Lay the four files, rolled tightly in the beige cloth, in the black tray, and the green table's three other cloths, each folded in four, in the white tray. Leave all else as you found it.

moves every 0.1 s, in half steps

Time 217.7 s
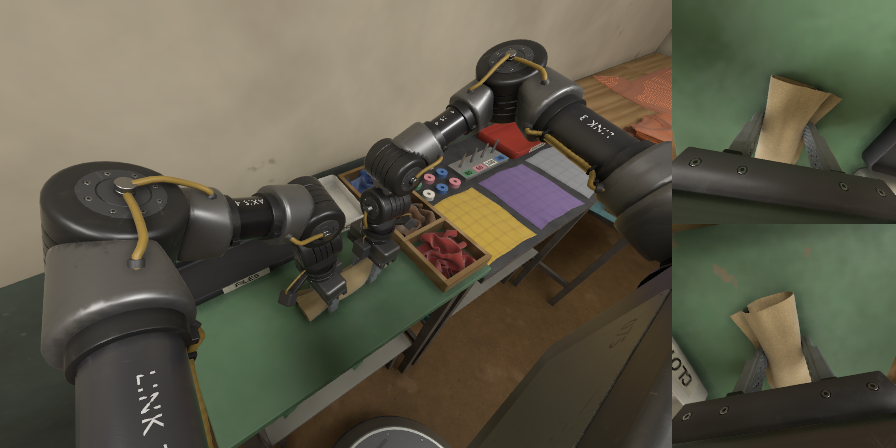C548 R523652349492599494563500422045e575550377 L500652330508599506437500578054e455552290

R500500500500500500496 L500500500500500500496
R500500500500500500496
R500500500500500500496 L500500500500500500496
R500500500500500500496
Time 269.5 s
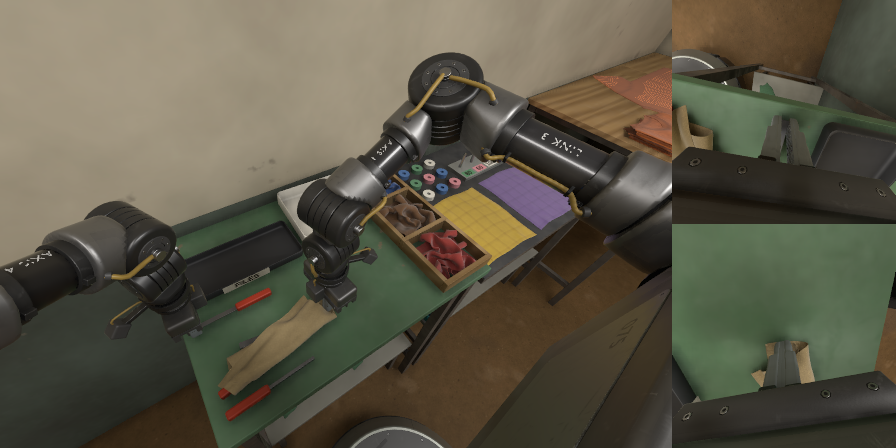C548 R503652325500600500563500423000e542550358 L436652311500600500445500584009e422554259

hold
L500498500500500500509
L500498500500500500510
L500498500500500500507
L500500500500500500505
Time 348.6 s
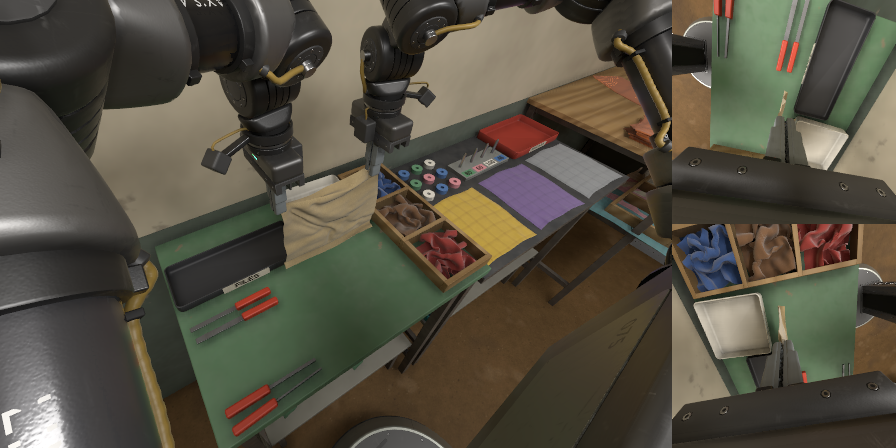C548 R522593369500600500558500419002e583508365 L479593340500600500442500582002e462512281

hold
hold
hold
hold
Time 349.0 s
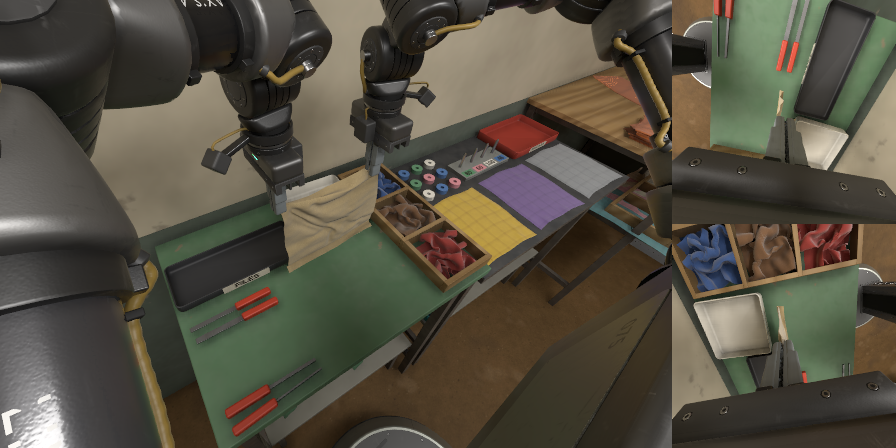C548 R522593369500600500558500419002e583508365 L479593340500600500442500582002e462512281

hold
hold
hold
hold
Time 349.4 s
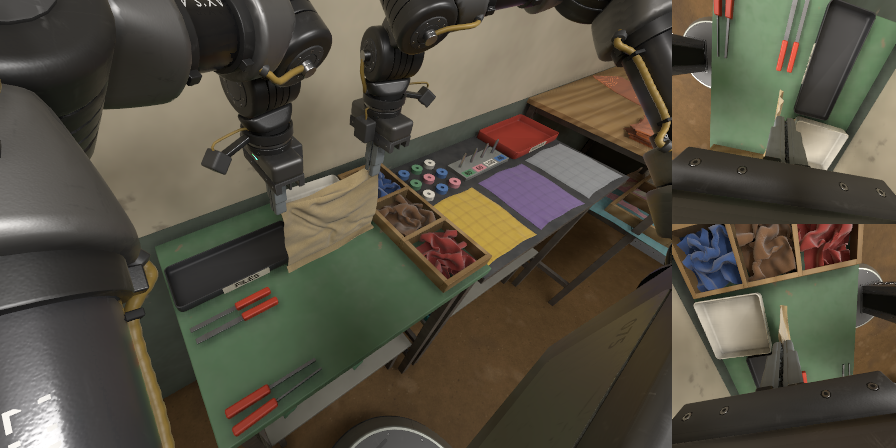C548 R522593369500600500558500419002e583508365 L479593340500600500442500582002e462512281

hold
R499502502 L497502501
R491508513 L489510510
R482518524 L480520523
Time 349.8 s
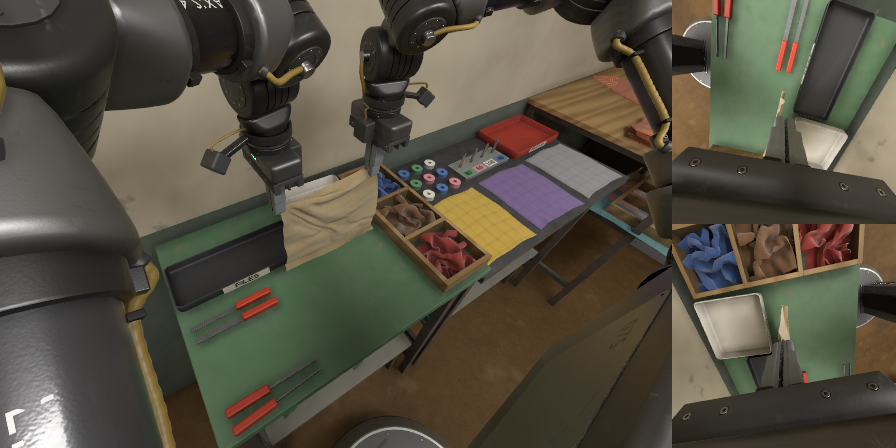C548 R521593370500600500558500419002e582509365 L479594341500600500442500581002e462513281

R476530534500502500500 L472530532
R475538536 L471534534
R484534521 L485534519
R499530502 L499528502501500503500
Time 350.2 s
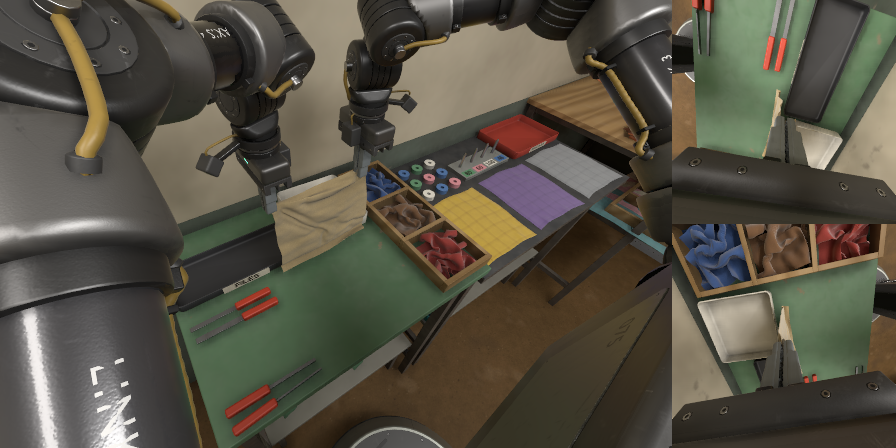C548 R517601376500600500558499418002e576514366 L474601347501600499442501582002e464519286

R511524486 L511524483e489504495
R520524477 L518524476
R522526474 L519526474
R519528474 L519530474
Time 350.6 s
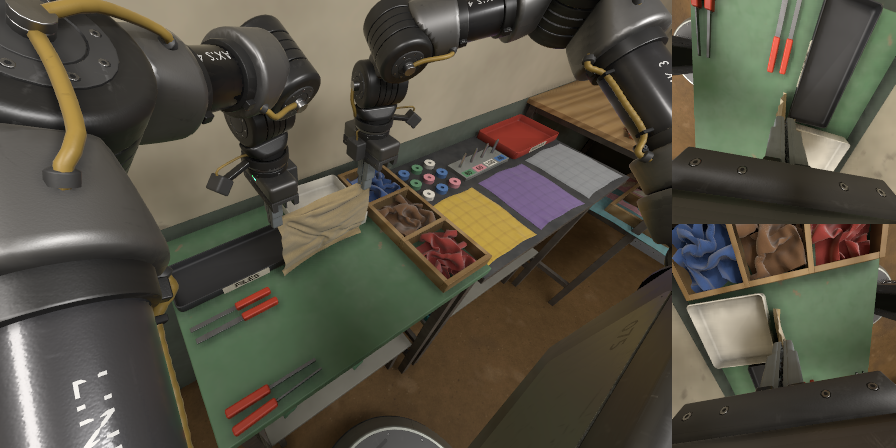C548 R520606372500600501558500418002e579517369 L477606343499600500442500581002e460520285

R520532472499500502500e515510510 L522534473
R522536469501500503500 L524536470502500501500
R526536467 L526536467503500502500
R527538465503500502500 L527536465503500502500
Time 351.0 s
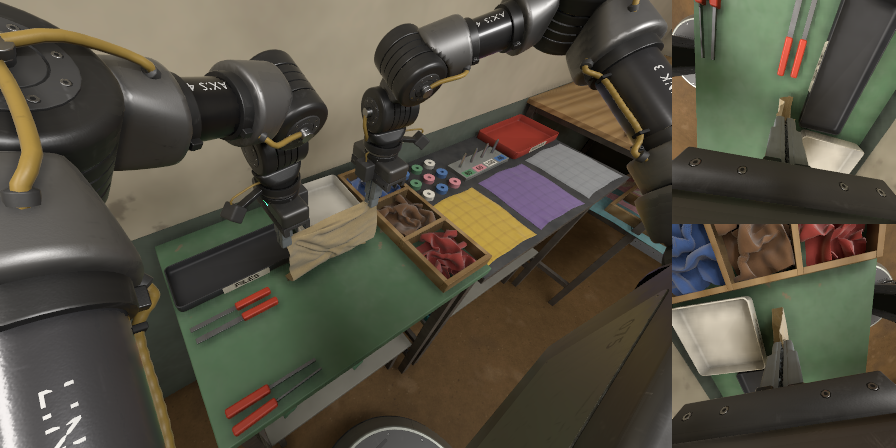C548 R525613366499600501557501418002e582520371 L481614337498600501442498581002e456524284

R528540463505500503500 L528540463503500502500
R528542463505500503500 L528542463505502503500
R531540463503500502500 L529542462505500503500
R531540463503500502500 L529540462503500502500e497516505
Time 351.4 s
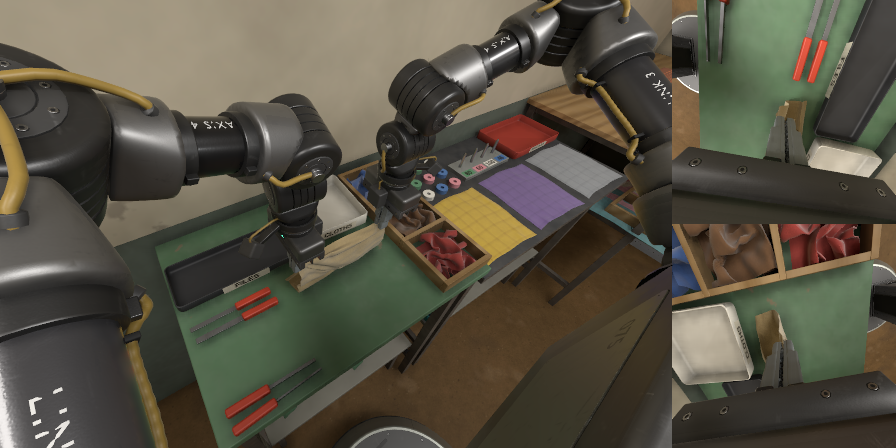C548 R531622358497600504557506418002e584525374 L487622329496600505442494581002e453528284

R528540463504500505500 L528538463503500502500
R527538465504500505500 L527538465503500502500
R527538465503500502500e489516502 L527538465505500503500
R527538465503500502500e483518501 L528538463
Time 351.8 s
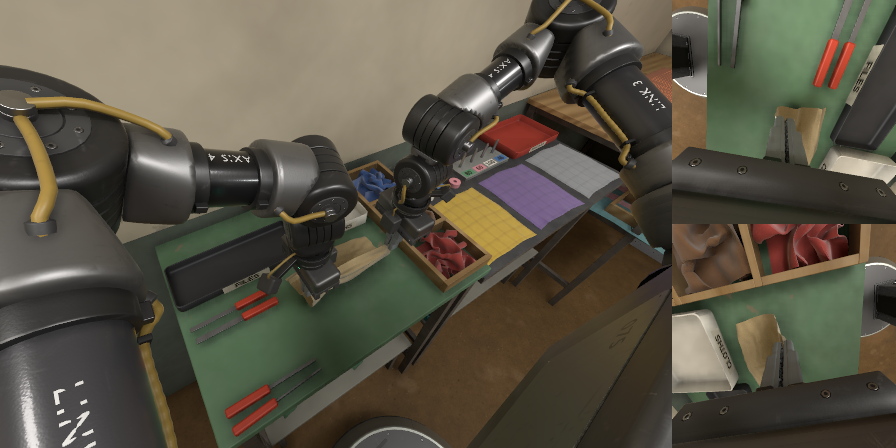C548 R537631350494600507557510418002e583530375 L493631321494600508442490581002e453532285

R528536463505500503500 L528538463503500502500
R528536463505500503500 L528536463505500503500
R528538463505498503500 L528536463504500505500
R527536465 L527536465504500505500
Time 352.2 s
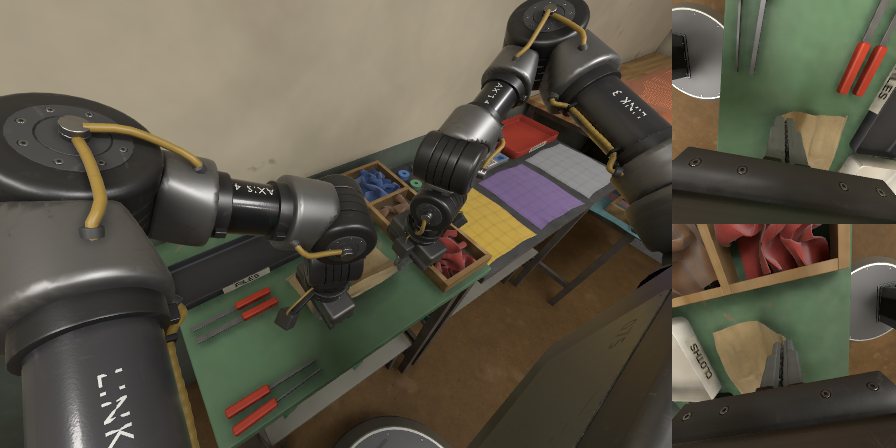C548 R542638343491599511557514419002e578535376 L499638314492599511443486581002e456538289

R525532468503500502500 L525534468
R523530472503500502500 L523530472503500502500
R518526476505500503500 L518526476503500502500
R516524479 L516524479503502502500
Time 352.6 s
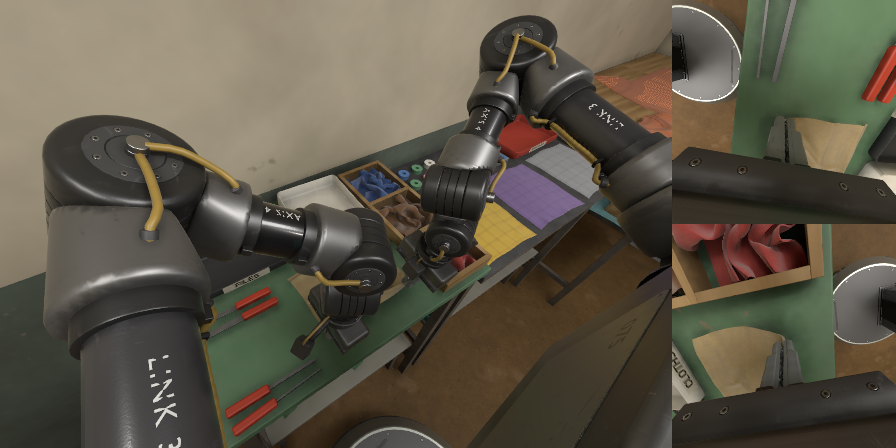C548 R547645337490599514557517419002e571542375 L504645308490599513443483580002e461543293

R515522481503500502500 L515522481503500502500e526514514
R514522483e470520491 L514522483503500502500
R511520483502500504500e454496475 L511518486502500504500
R509516487e444472464 L510516488
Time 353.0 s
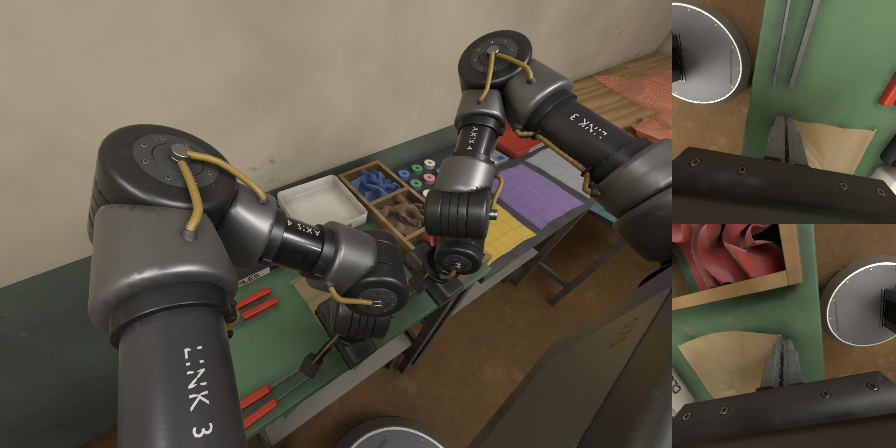C548 R550650333488598515556520420002e564545372 L507650304488598516444480580002e466547295

R508510491502500501500e447466461 L506512490502500501500
R503506495e463470472 L503508492
R502504497e480486483
R502500501500500500500
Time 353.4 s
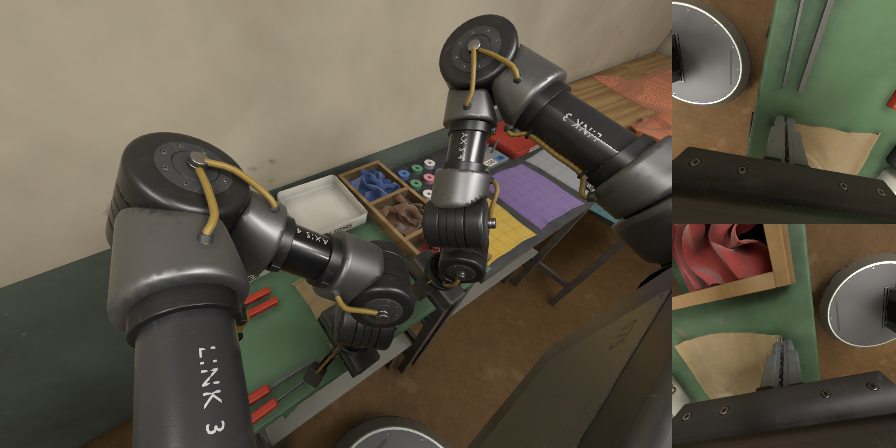C548 R551651331487598516556521420002e555540366 L507652302487598516444479580002e467549296

hold
hold
hold
hold
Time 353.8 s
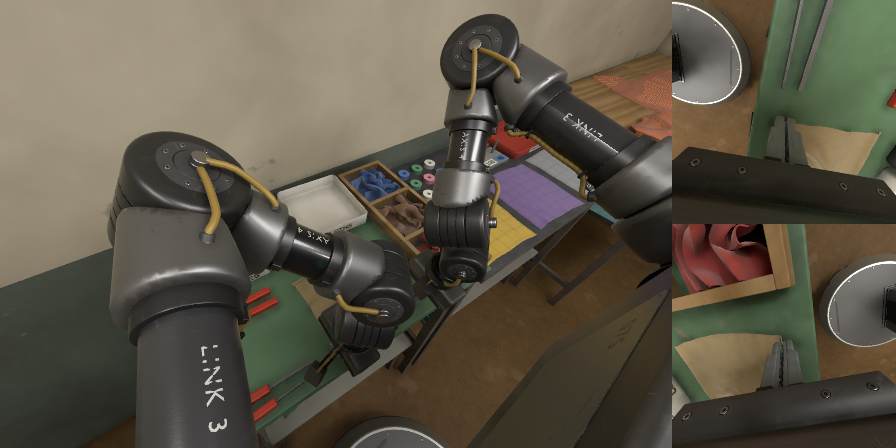C548 R551651332487598516556521420002e555540366 L507652302487598516444479580002e467548296

hold
hold
R501500498500500500510 L500500500500500500506
R501500498500500500508 L501500498500500500508
hold
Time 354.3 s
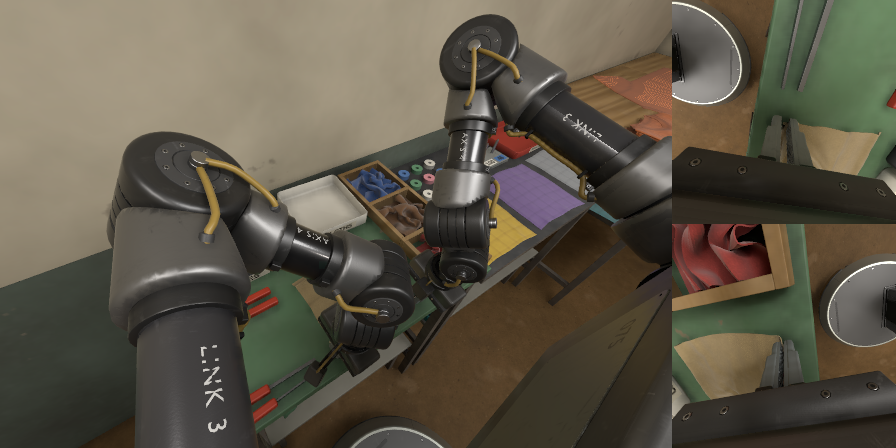C548 R551651332487598516556521420009e555540366 L507652302487598516444479580010e467549296

R501500498501500498505e505508508 L503500499500500500505
R501500498499498497500 L504500498498500499500
R502502497498500499505 L504500498
R504502493497500498500e490490489 L503500495498500496500
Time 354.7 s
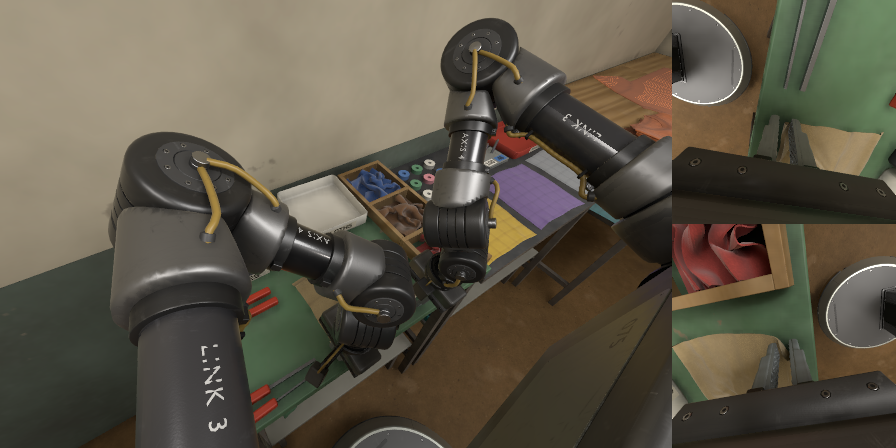C548 R551652331488598516557520420015e556541367 L508652302488598516443480580015e467549296

R508500491e480474480 L506500490496500495500
R510500488496500495500e480474480 L510500485493500496500
R512500484493500493500e488476485 L512500481493500496500
R515502484490500494500e499482494 L512500484493500493500
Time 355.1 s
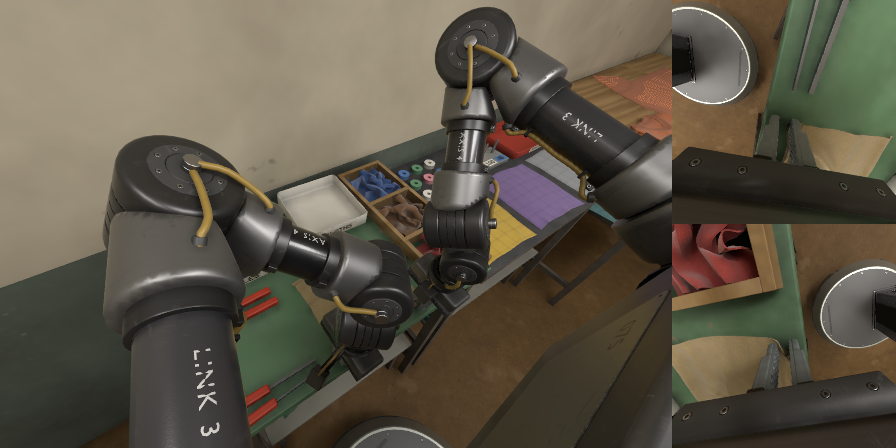C548 R553652329491599512557515419015e552537363 L510652299491599512443485581015e466549296

R513498487490500494506e511488505 L511500486491500492507
R507490493491500492500e527490517 L506492490491500492500
R502482497489500491514 L503482492488500492514
R501470498488500492500e550474522 L498468492490500494500
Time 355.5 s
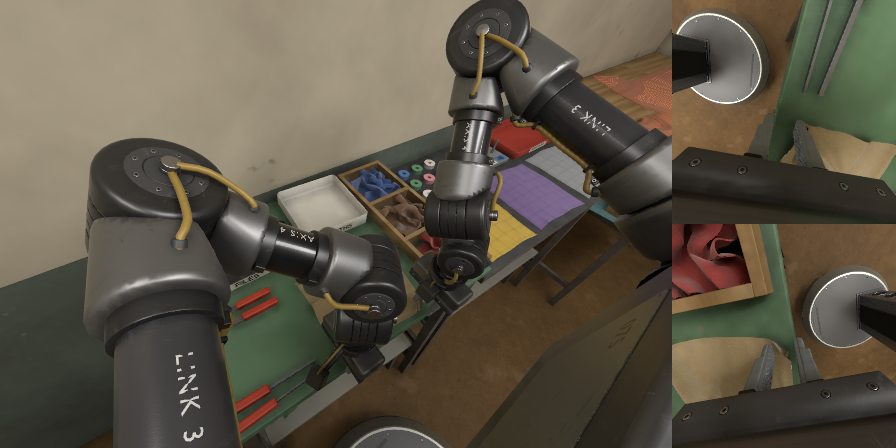C548 R555650327497600505558506419029e557534365 L511650297496600505442494581029e462549294

R499460502490500494505e552472519 L495460492493500493505
R492464505e545480519 L484466488494500494500
R481470507498500499504e534492514 L469474482497500498504
R465476511e525502513 L443480473
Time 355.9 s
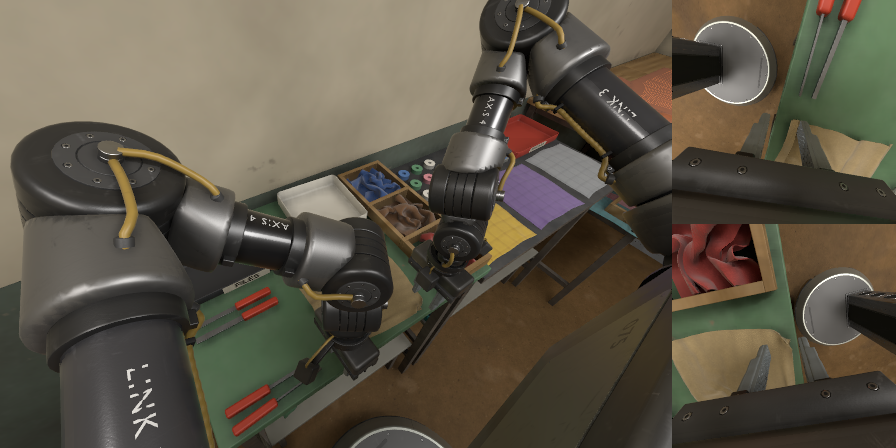C548 R553643328500600500558500419038e566529369 L508643294500600500442500582038e456543290

R449478517500500500504e518508509 L422482467500500500505
R435482520e505502503 L409486461
R429484519500500500504 L410488459500500500503
R428490516 L424492463
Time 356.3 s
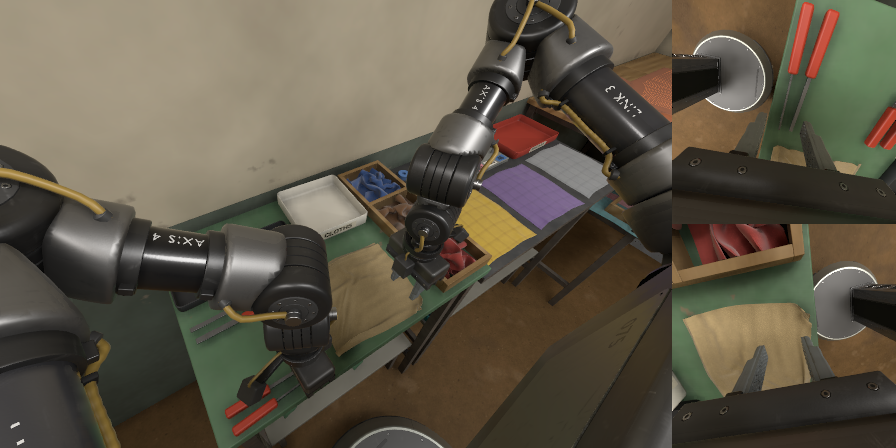C548 R541639332500600500558500419046e568529370 L490640287500600501442500582046e439539276

R430494512 L439496468
R429498507 L454500475
R427500503500502500503 L462504478499500502504
R422500495 L465506480
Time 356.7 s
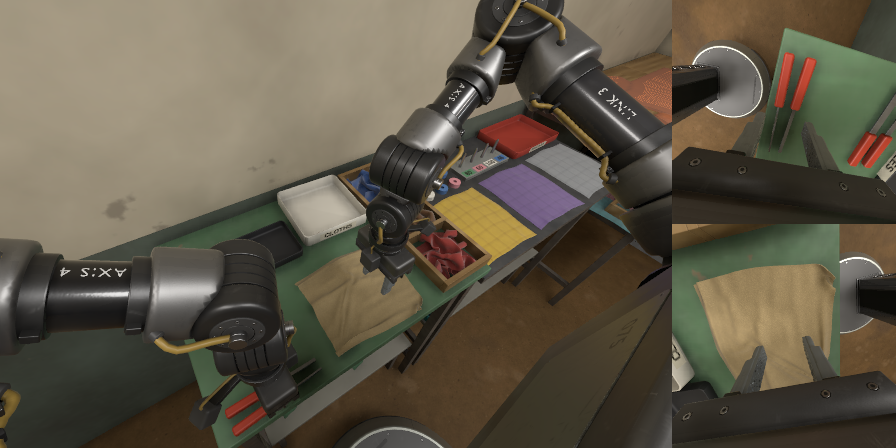C548 R526638334500600500558500418049e560529366 L479640281500600500442499582050e429540266

R420500492 L468506480
R417500489e447506464 L471506482
R415500488502502501504e444502457 L475506484500500500503
R415500488 L480506487
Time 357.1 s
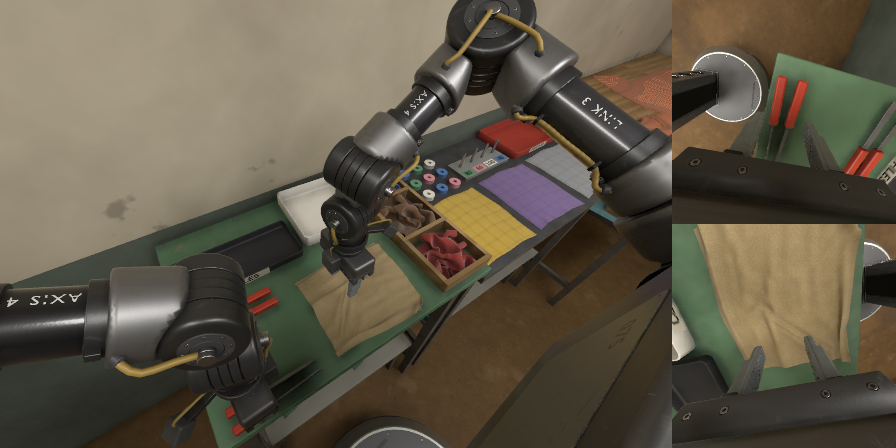C548 R508638332500600500557500418053e549531358 L473641277500600500442500582053e424541259

R418500488 L487506491
R418500488 L492504495
R413502487499502502500
R410508485
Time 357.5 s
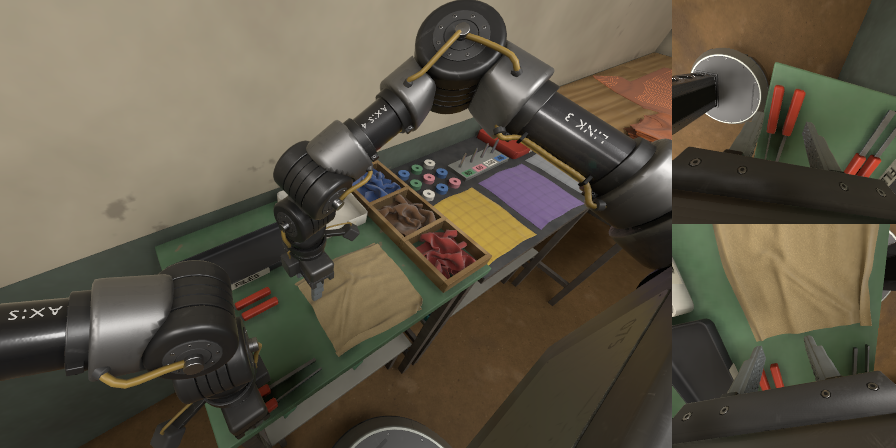C548 R490638329500600500556500417053e538534349 L471642276500600500442500582053e422542256

R404514484e441546441
R402518483502502501500e441558436
R409518482e444560431
R431514485
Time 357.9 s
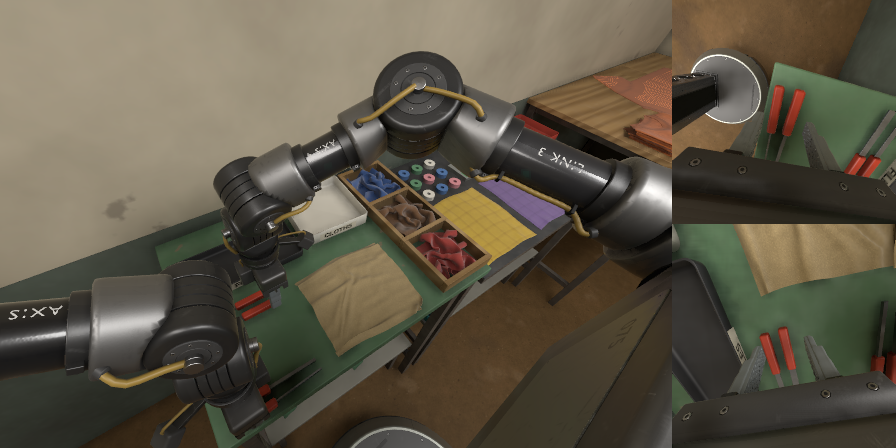C548 R472641326500600500555500417053e525545335 L471642276500600500442500582053e422542256

R456510491
R476506497
hold
hold
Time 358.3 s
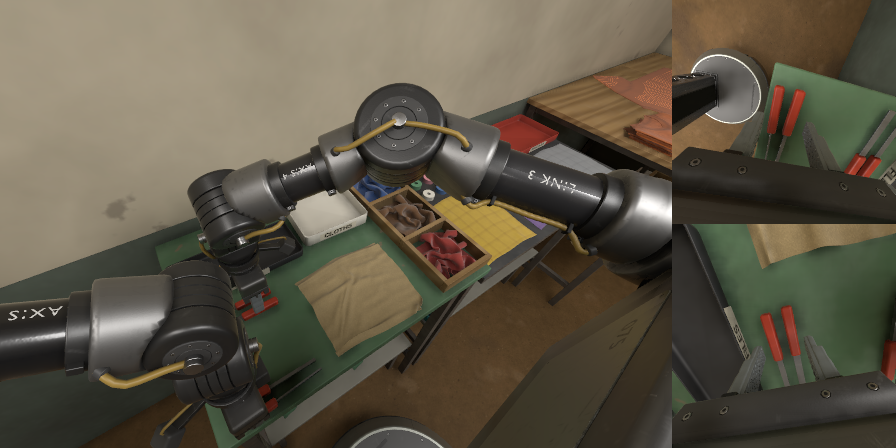C548 R463643325500600500555500417053e521549329 L471642276500600500442500582053e422542256

hold
R500506500499500502500 L502506501
R500512500 L503514502
R497522501496500502500 L507524504e506518516
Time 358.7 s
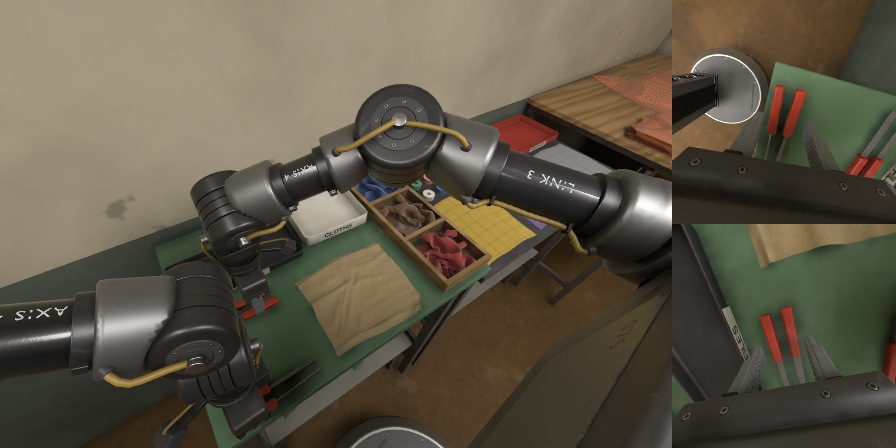C548 R463644325499600500555500417053e521550329 L471643276500600500442500582053e423543257

R496528500495500504500 L509532508500502500500e507524519
R497530501496498507500 L509536508e507530519
R497528501496498507500 L510532506
R497520501 L507522504500502500500
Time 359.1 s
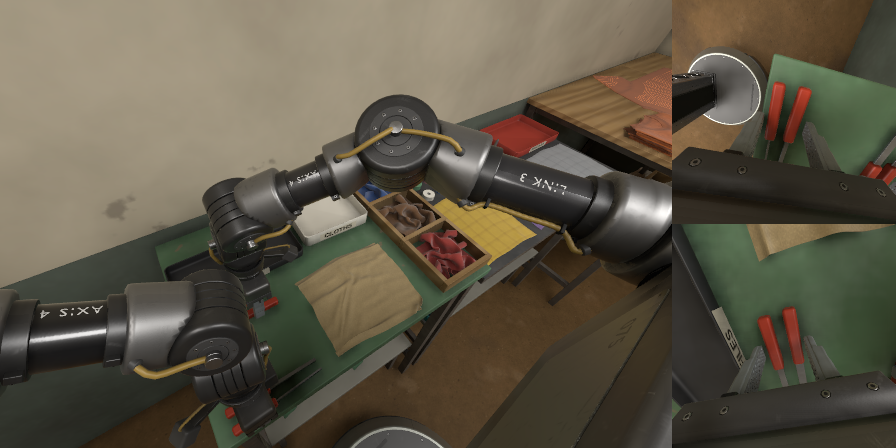C548 R462650325496600497556500417053e522554332 L473650278500600500443500582053e424549261

R498514499499500502500 L505514503
R498506499499500502500 L502506501
hold
hold
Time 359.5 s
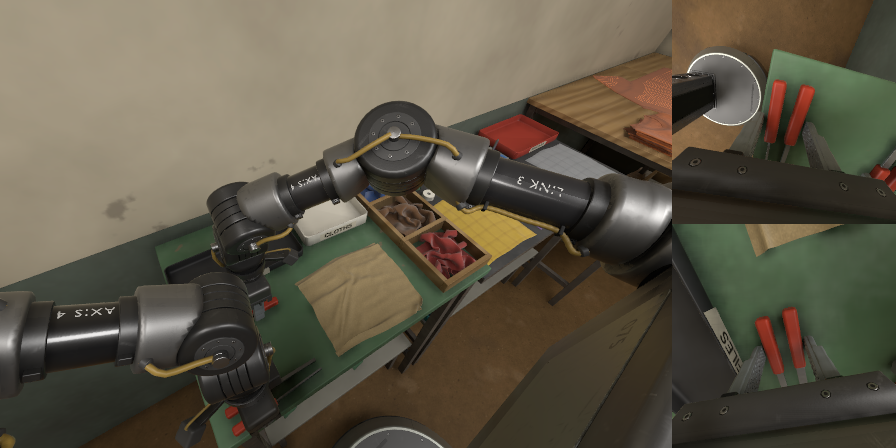C548 R462652325495600496556499417053e523556332 L474652278500600500444500583053e425551262

R502498501500500500497 L500500500500500500497
hold
hold
R501500498500500500497 L500500500500500500497
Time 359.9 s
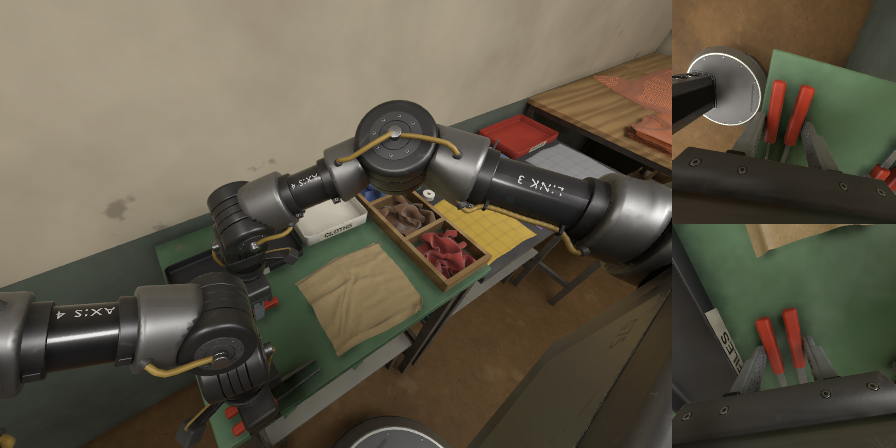C548 R462652325495600496556499417050e523556333 L474652278500600500444500583050e425551262

hold
R500500500
R500500500500500500496 L500500500500500500496
R500500500
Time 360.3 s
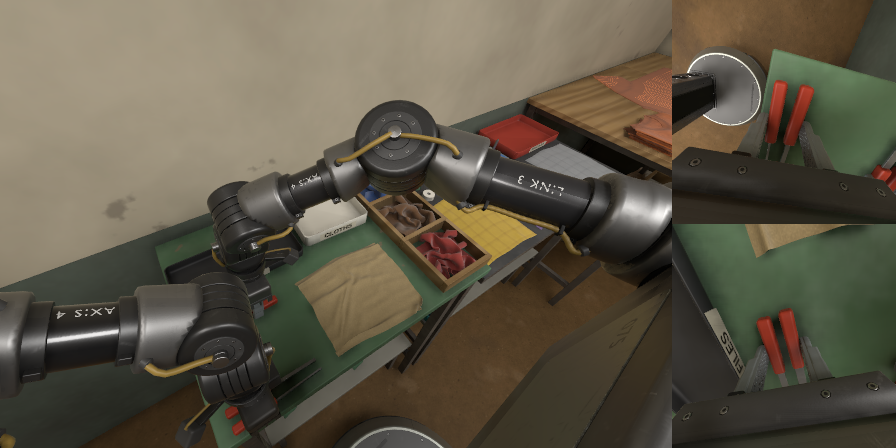C548 R462652325495600496556499417043e523556332 L474652278500600500444500583043e424551262

R500500500500500500497 L500500500500500500496
hold
R500500500500500500496 L499500502500500500497
hold
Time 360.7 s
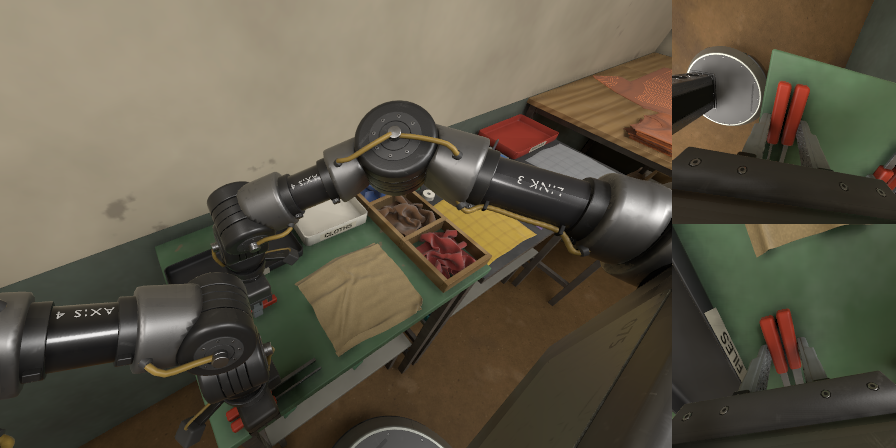C548 R462652325495600496556499417036e523556332 L473652278500600500444500583036e424551262

hold
hold
R502500501500500500496 L502498501500500500496
L501498503
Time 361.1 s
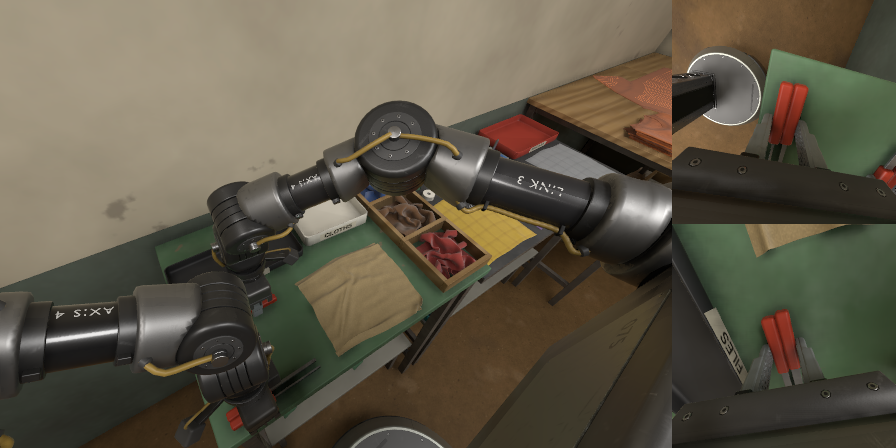C548 R462652325495600496556499417032e523556332 L473652279500600500444500583032e424551262

R500500500500500500496 L499500502500500500497
hold
hold
L500500500500500500485
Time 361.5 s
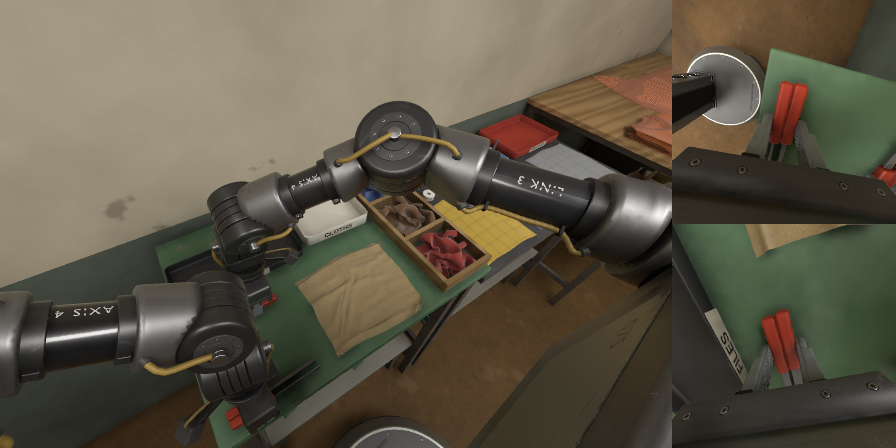C548 R462652325495600496556499417031e523556332 L473652279500600500444500583030e424551261

R500500500500500500484
hold
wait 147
R501498498
R503494499 L500496500
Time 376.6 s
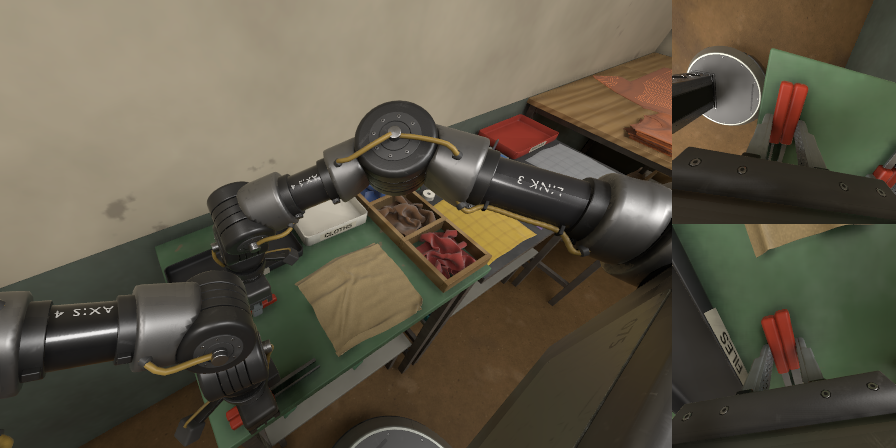C548 R462652325495600496556499417030e523556332 L473652279500600500444500583030e424551261

R502488501 L502488501
R503478502 L501478503
R506470502 L501472506
R506472502 L501472506
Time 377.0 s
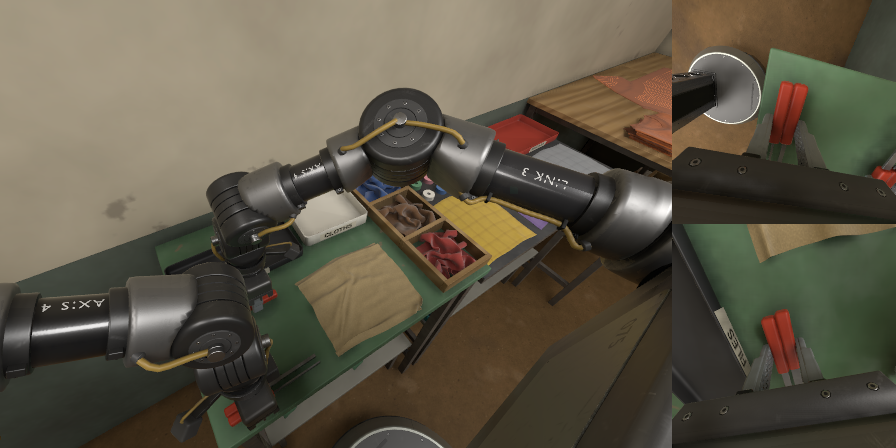C548 R463648325495600496556500417030e524553334 L473648280500600500444500583030e425548261

R504480500 L501478503
R502488501 L500488500
hold
hold
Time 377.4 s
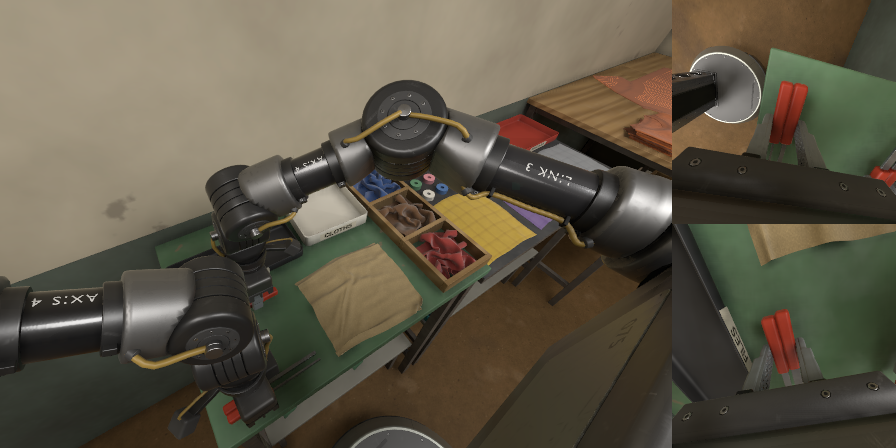C548 R463645325495600496556499417030e524551335 L473645280500600500444500583030e425545261

hold
hold
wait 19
R515496510 L502498504
R531494522 L505498508
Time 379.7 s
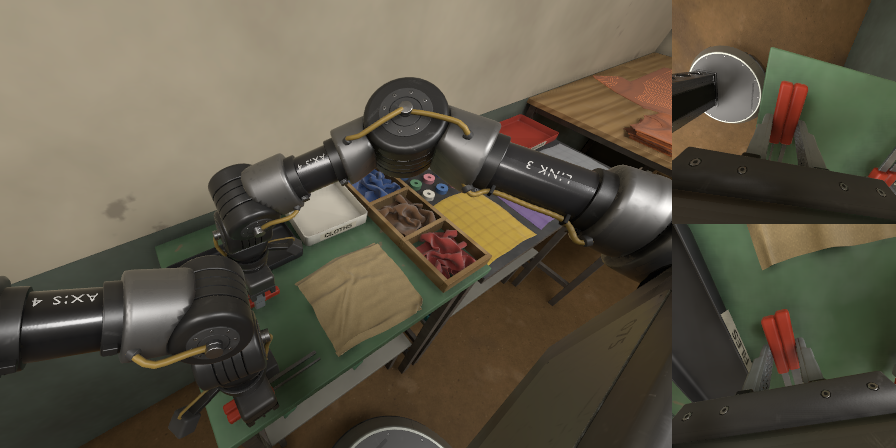C548 R465645326495600496556500417030e525551336 L473645280500600500444500583030e425545261

R553490539499500502500 L509496515
R572488551 L512494522
R582486557 L513494527
R585486559497502501500 L514496530
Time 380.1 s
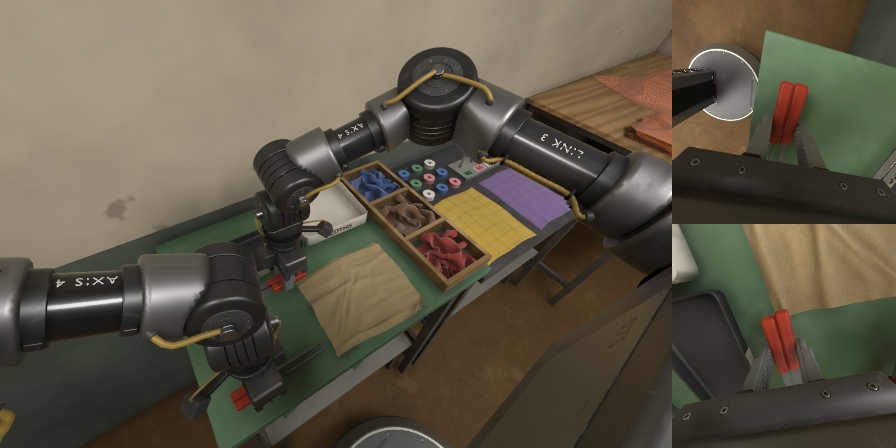C548 R480643337493600496556500417030e537547351 L476645285500600500444500583030e427544264

R584490558 L517498532
R579492555 L521498537
R575494553499500502500e571480552 L531498548e535494539
R575494553e576482548 L539498561e544496550
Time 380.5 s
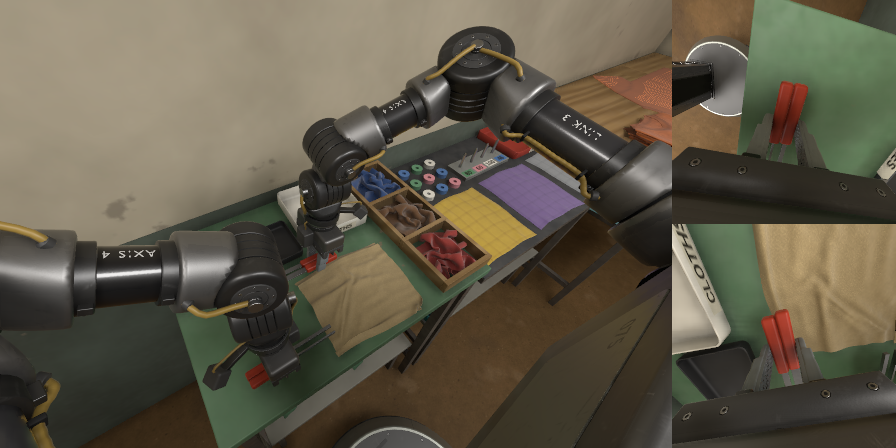C548 R497641349492600495555500417030e553543365 L481644294500600500444500583030e433544271

R580494553497500501500e580488546 L549500572e553500558
R579494555497500501500 L556500579e558504558
R575496553 L560500584502502501500e568504560
R570498547499500502500 L560500581e567508555
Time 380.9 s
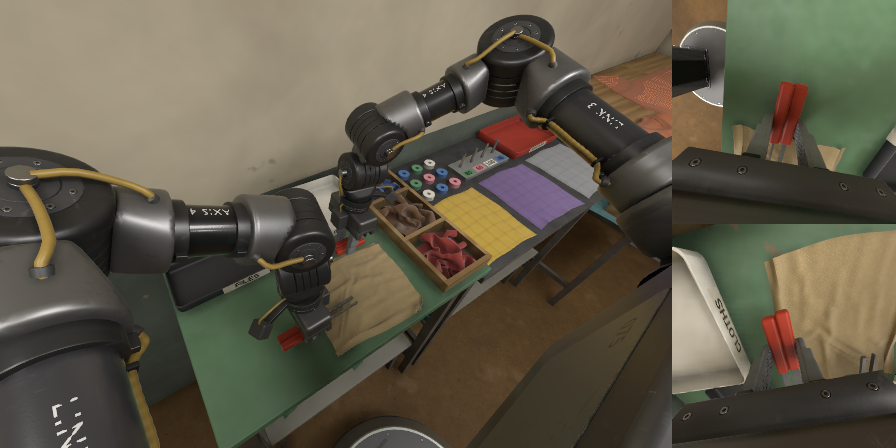C548 R513641360491599493555499417030e570541374 L493645311500600500444500583030e446545283

R562496540 L557502574e564508548
R552496533 L554502568e560506540
R540498523 L545502555e555504533
R529500514 L537504543501502498500
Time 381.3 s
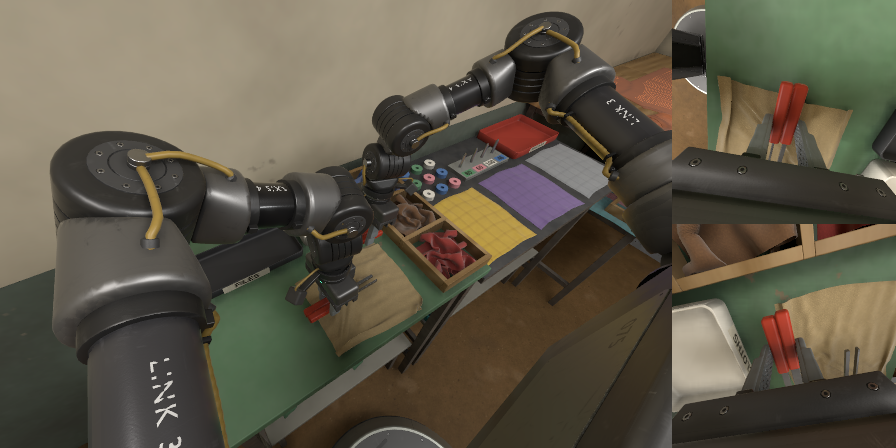C548 R524640366490599493555499417030e582540378 L504645324500600500444500583030e459546292

R522498507 L530510535
R519498503 L526516531
R516500501 L519518522
R511500502 L513516513
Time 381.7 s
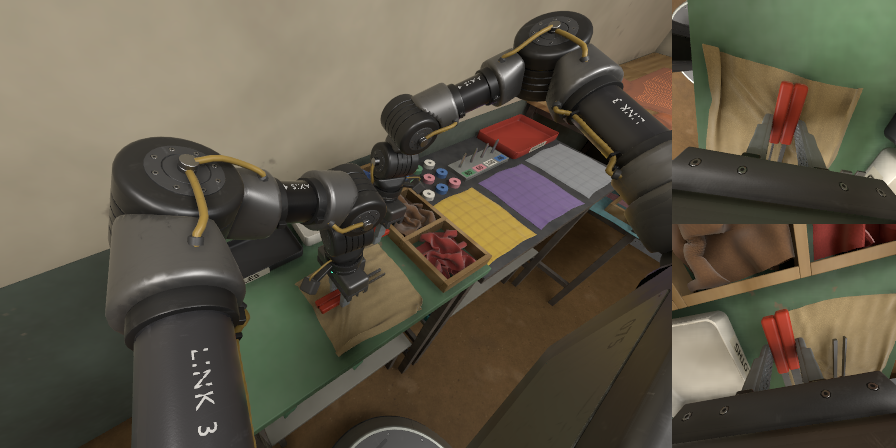C548 R527640367491599493555499417030e587540379 L509649330500600500445500584030e466549296

L507516507
L502514501
R499498497 L498512499
L498508499
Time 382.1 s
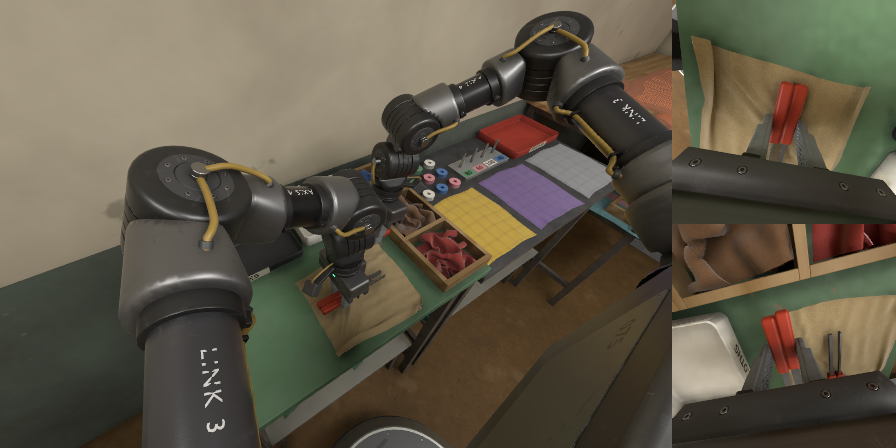C548 R528640367491599493555499417030e587540379 L509652330500600500445500584030e468552297

hold
hold
hold
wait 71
L500500500500500500504
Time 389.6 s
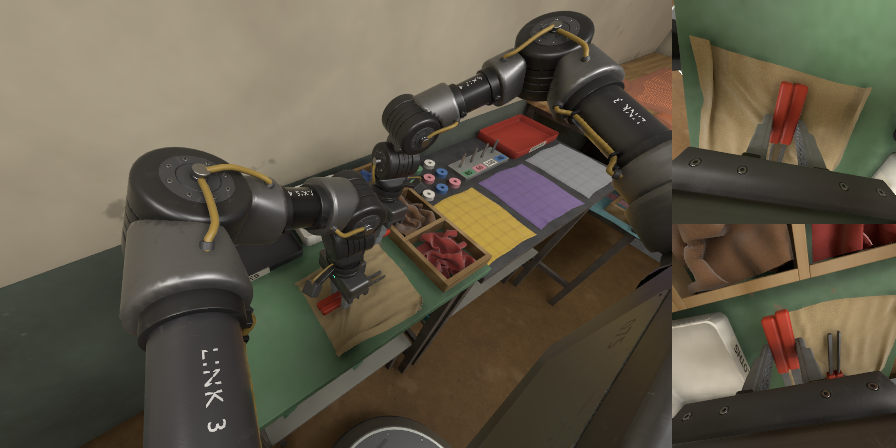C548 R528640367491599493555499417030e587540379 L509652330500600500445500584030e468552297

hold
L501500498500500500510
L501500498500500500505
hold
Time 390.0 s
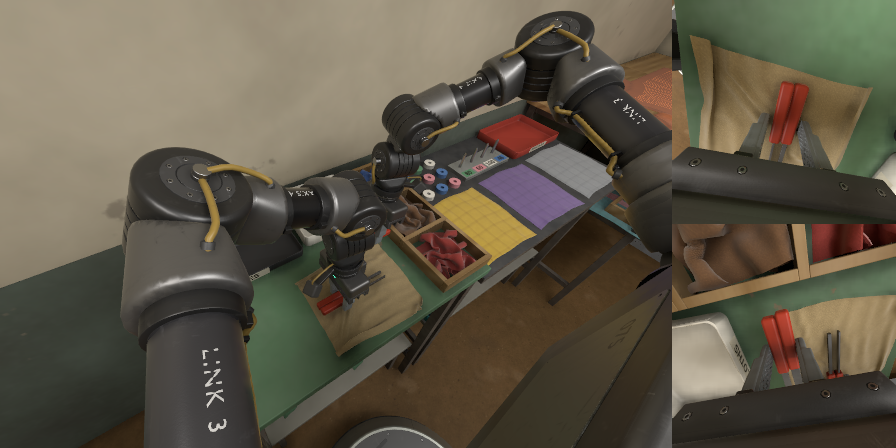C548 R528640367491599493555499417030e587540379 L510652330500600500445500584040e468553297

hold
hold
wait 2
L498494499
L498484499
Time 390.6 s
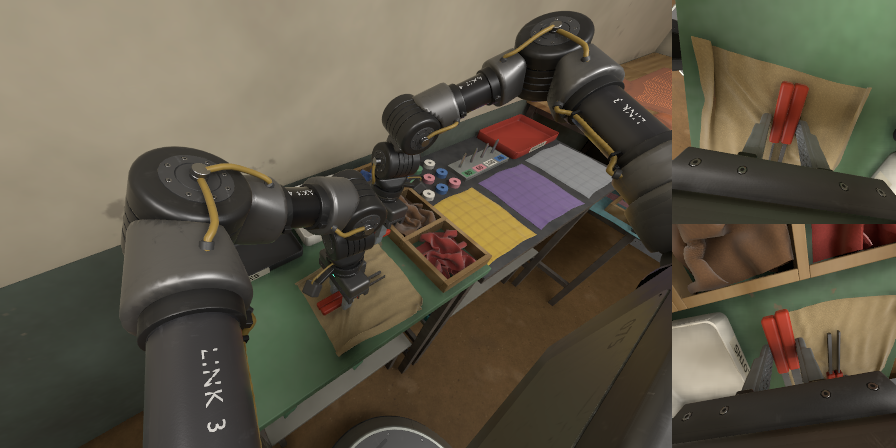C548 R528640367491599493555499417030e587540379 L509651330500600500445500584035e467552297

L497474498
L492468497500498500497
R506502480499500502500 L473468494
R516506453 L446472487e460470477
